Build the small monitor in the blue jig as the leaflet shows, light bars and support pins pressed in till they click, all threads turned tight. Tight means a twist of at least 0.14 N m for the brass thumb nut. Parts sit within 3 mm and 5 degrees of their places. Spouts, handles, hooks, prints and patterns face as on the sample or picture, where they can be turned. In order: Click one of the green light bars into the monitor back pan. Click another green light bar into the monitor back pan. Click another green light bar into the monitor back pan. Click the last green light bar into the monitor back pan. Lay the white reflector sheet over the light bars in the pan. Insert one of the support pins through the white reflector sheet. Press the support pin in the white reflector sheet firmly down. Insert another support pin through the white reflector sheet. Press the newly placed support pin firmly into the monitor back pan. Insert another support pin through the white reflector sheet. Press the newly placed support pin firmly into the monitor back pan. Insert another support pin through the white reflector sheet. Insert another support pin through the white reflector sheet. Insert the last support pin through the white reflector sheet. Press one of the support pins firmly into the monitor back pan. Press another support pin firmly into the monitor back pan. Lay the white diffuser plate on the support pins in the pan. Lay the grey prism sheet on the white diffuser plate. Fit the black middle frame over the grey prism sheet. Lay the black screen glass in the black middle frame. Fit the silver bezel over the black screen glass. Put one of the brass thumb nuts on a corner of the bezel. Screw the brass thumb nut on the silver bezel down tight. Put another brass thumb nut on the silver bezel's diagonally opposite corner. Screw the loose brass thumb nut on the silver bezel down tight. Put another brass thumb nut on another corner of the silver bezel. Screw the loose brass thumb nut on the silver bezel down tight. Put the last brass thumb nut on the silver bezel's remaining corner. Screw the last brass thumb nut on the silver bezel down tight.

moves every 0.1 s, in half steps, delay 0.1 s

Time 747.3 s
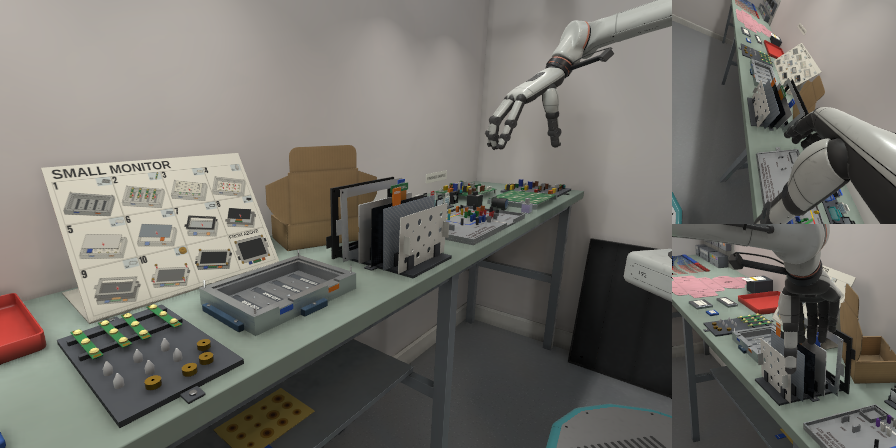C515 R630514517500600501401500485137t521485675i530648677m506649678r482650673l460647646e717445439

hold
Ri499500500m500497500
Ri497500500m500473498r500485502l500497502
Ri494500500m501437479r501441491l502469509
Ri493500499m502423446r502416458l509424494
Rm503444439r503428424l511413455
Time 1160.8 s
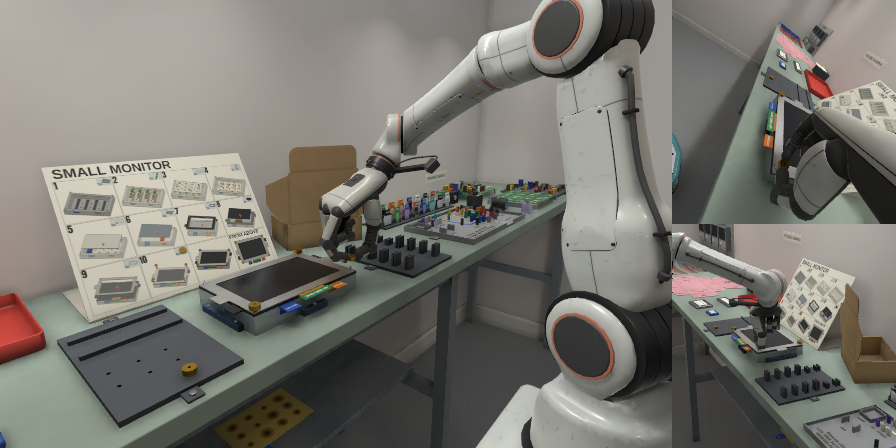C515 R509569440496600499414496450005t524547655i526583656m509563591r486559582l469559574e575475371

R500500497
R500502497
R500510497
R498516496501498498500
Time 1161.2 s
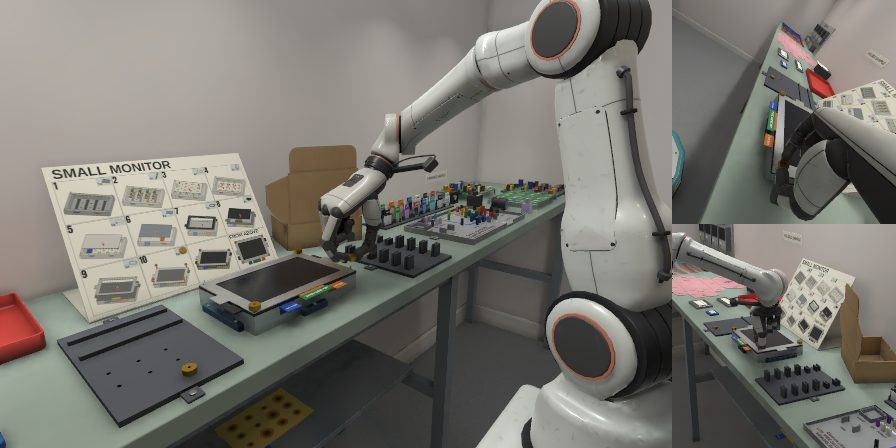C515 R509569440497600499414497450005t524547655i526583656m509563591r486559582l469559574e575475371

R497516498
R498514499
R501510498
R501506498
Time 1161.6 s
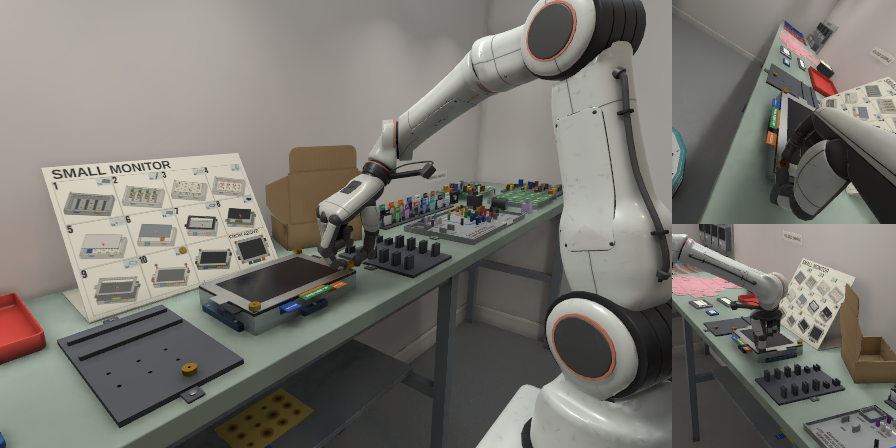C515 R508573439498600499414498449005t524547655i526583656m509563591r486559582l469559574e574476372

R501502498
hold
hold
R503502500499528502500t502505498r500501499
R504502501498558503500t502507498i500496499m500501499r500501498l500500499
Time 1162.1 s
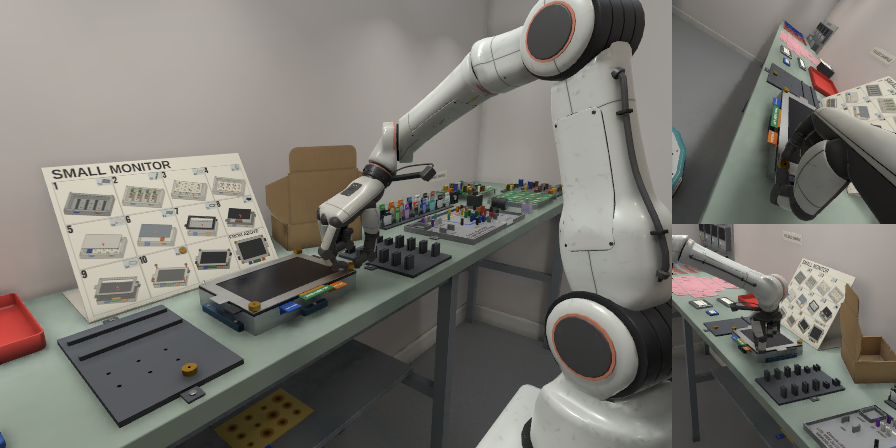C515 R508573439498600499414498449005t524547654i526583656m509563591r486559582l469559574e574476372

R504500498500574503500
R504500498502582501500t502506498m500501498r500501498l500500499
R505500496503582502500i501495498
R505500496504574501500
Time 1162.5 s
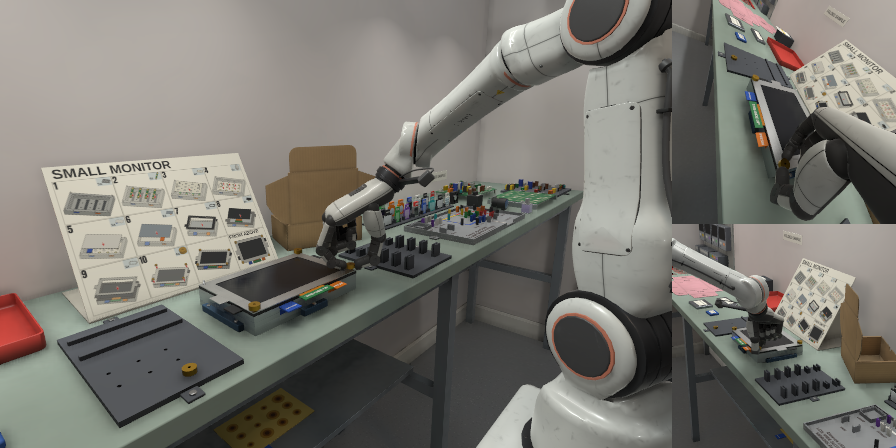C515 R508574440496600499400496498004t524548654i525583656m509564590r486560580l469559573e581473358

R502502497503564500500
R502502497503556500500
R502500497503550500500
R502500497503542500500
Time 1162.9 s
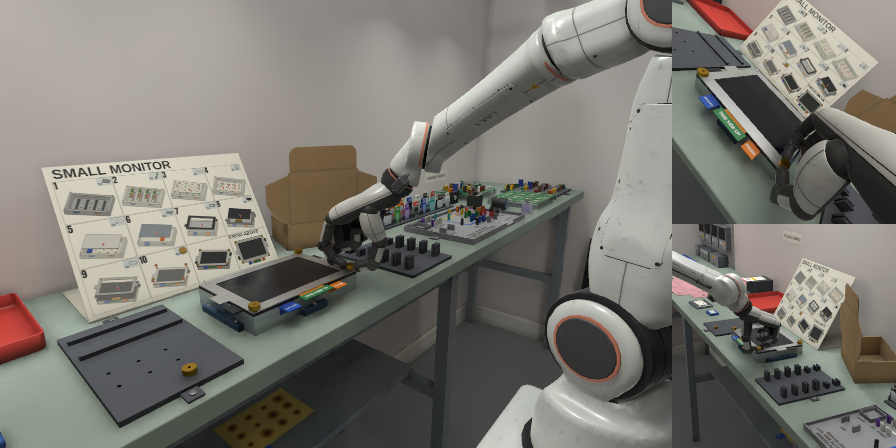C515 R509574440496600501411496546004t524548654i526583656m509564589r486561580l469559573e587473343

R502500497503536500500
R501500498503534500500
R501502498503532500500
R501500498503530500500
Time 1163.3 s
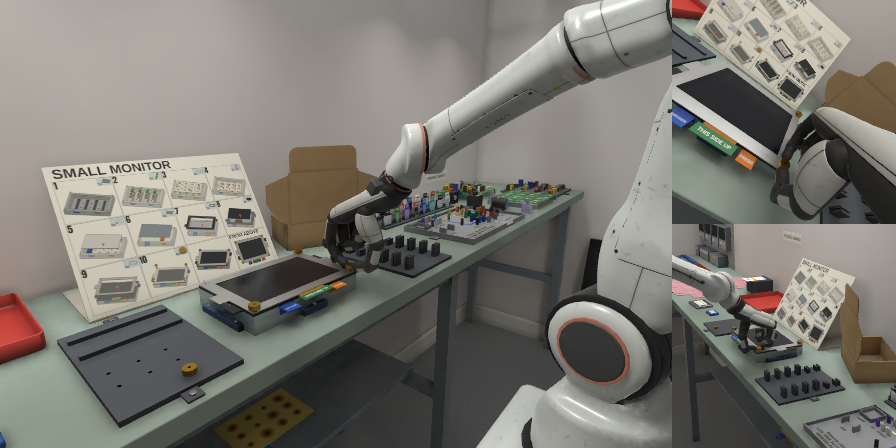C515 R509573440496600503429495570004t524548654i526583656m509564589r486561580l469559573e592474338

R500500497501530498500
R500502497501532498500
R501502498500534500500
R501500498500534500500
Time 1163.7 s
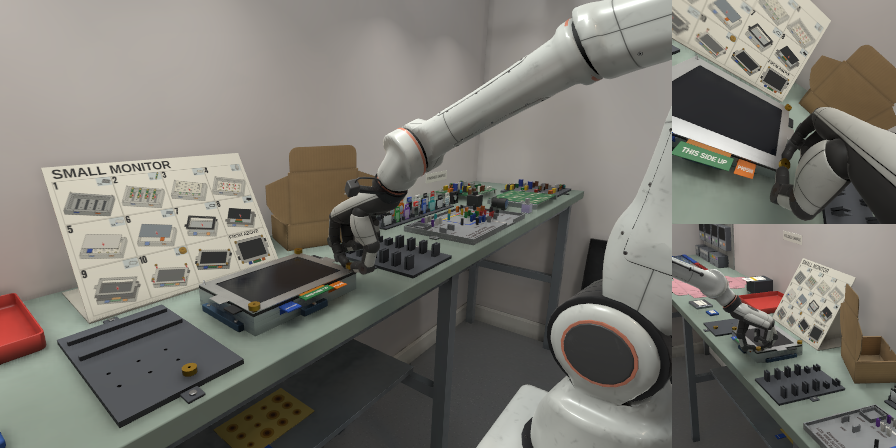C515 R509573439497600504447495585004t524548654i526583656m509564589r486561580l469559573e595474337

R500502497501538498500
R500502497501546498500
R501500498501554498500
R501500498500568497500
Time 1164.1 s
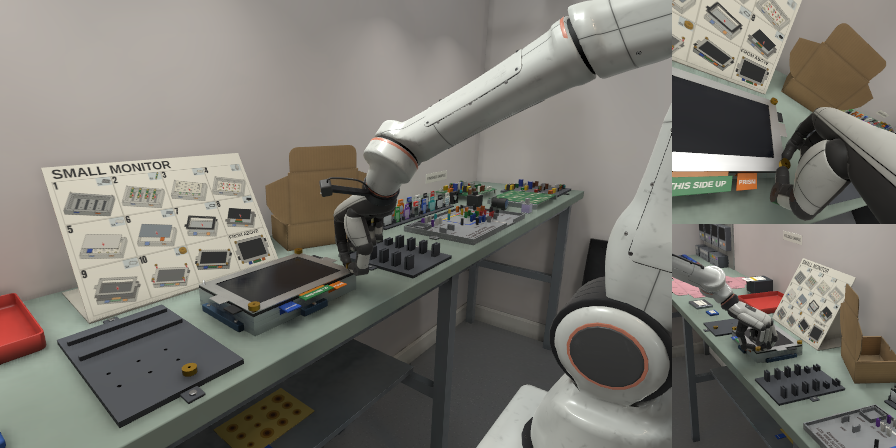C515 R509573439497600505474495597004t524548654i526583656m509564589r486561580l469559573e595474340

R500500497500582497500
R498500499501590498500
R498500499500592497500
R497500498500596497500
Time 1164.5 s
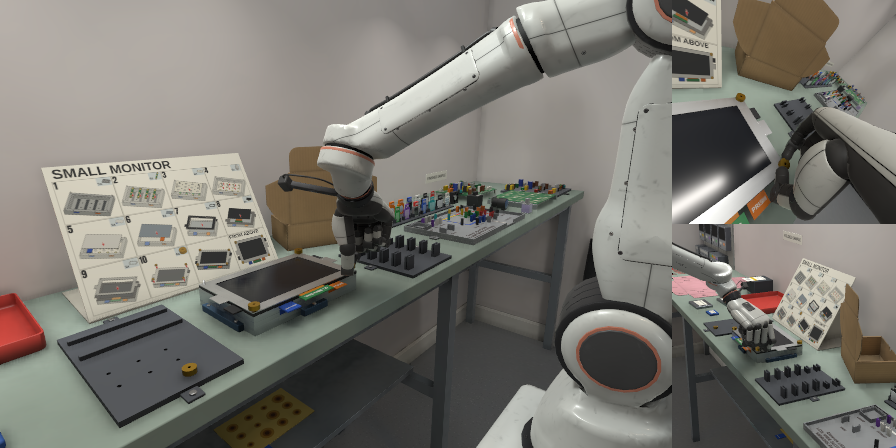C515 R509573439499600505533495594004t525548654i526583656m509564589r486561580l469559573e584473350

R497502498498600496500
R497502498497604498500
R497500500497604498500
R497500500498604499500
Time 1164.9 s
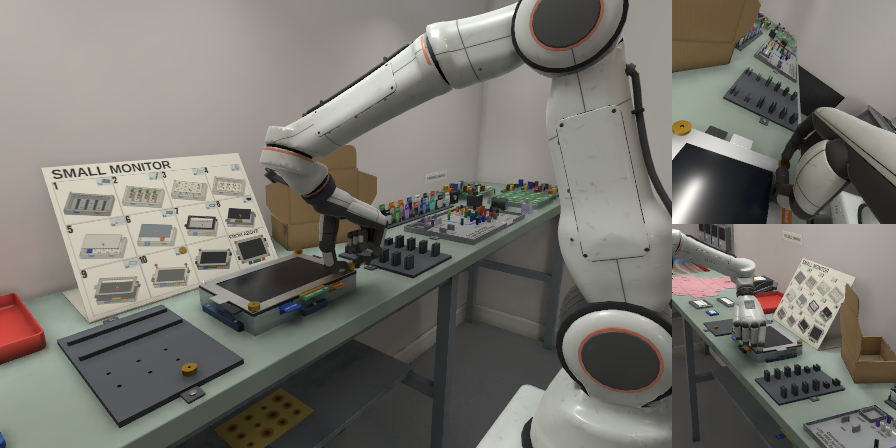C515 R509573438503600504588496547004t525548654i526583656m509564589r486561580l469559573e563476364

R497502500498602499500t501505498
R497502500497592500500t500502499i500498499
R497500500497576500500t500499500i500501500
R500500500497530500500
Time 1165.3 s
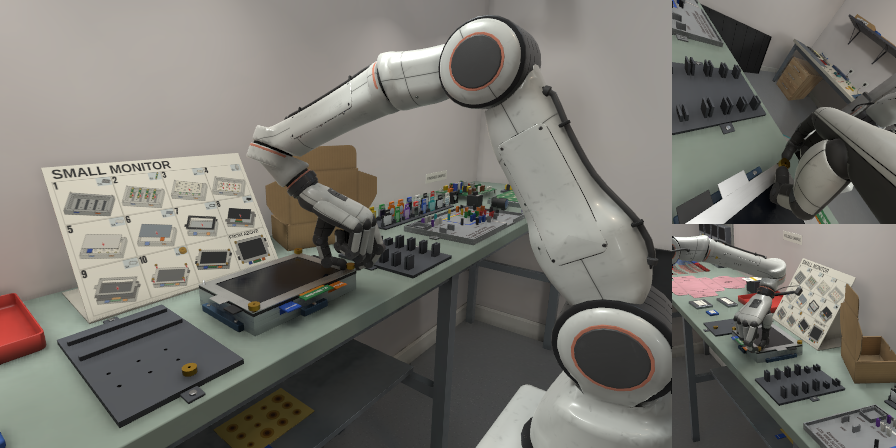C515 R509574438504600501597496474004t525549654i525584657m509564589r486561580l469559573e550484378

R503500500497472500500t500498500i500501500
R502498497500460500500t500497500i500501500
R501498498500480500500t500495500i500503499
Ri499505499m500498507r500499502l501497503
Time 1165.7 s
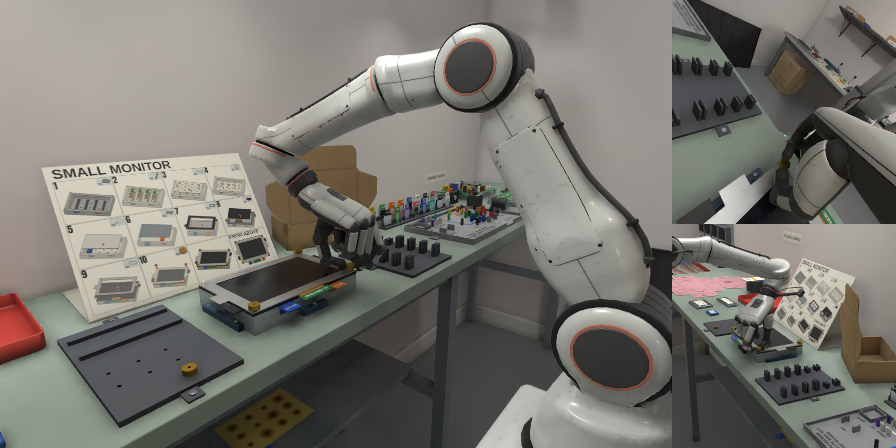C515 R509574438504600500597496476008t525546654i525586657m509564589r486561580l469559573e549484378

Rm500499508r500497509l501496505
Rm500500508r500498506l500499506
R503498500500470500500t500500501i500500501m500500508r500499504l501499504
R504498498500426500500m500499507r500500503
